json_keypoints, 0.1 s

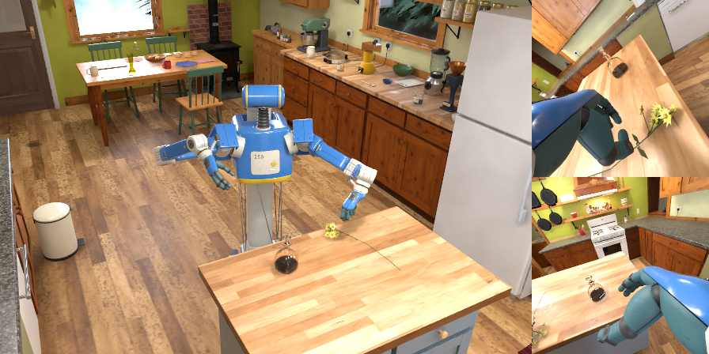R 568 -225 299, 13 76 -64, 95 -28 -14, 75, tips 15 2 125, 21 92 125, 4 92 125. L 660 293 99, 0 0 -100, -66 75 0, 6, tips 17 -31 105, 18 -61 107, 7 -44 72. Base. Camera 2363 -346 1276, -87 14 -47, 15 99 0
{"right": {"points": [553.1, -316.0, 376.3, 523.1, -211.9, 306.1, 613.5, -238.3, 292.7], "thumb": [15.2, 1.5, 124.7], "index": [20.7, 91.8, 125.1], "middle": [4.1, 91.5, 125.4]}, "left": {"points": [660.2, 293.2, 218.6, 651.0, 302.7, 98.6, 668.2, 282.9, 98.6], "thumb": [17.3, -31.3, 105.4], "index": [18.1, -61.0, 106.9], "middle": [6.6, -44.0, 71.6]}, "base": [0.0, 0.0, 0.000]}

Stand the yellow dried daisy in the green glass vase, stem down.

{"right": {"points": [552.8, -316.4, 376.4, 522.8, -212.3, 306.2, 613.2, -238.7, 292.8], "thumb": [15.4, 1.0, 124.4], "index": [20.6, 92.7, 125.1], "middle": [4.1, 91.3, 125.3]}, "left": {"points": [664.3, 297.8, 205.6, 655.3, 307.7, 85.6, 673.0, 287.5, 85.6], "thumb": [17.3, -31.0, 106.3], "index": [17.7, -61.3, 107.2], "middle": [6.5, -44.0, 74.3]}, "base": [0.1, 0.0, 0.000]}
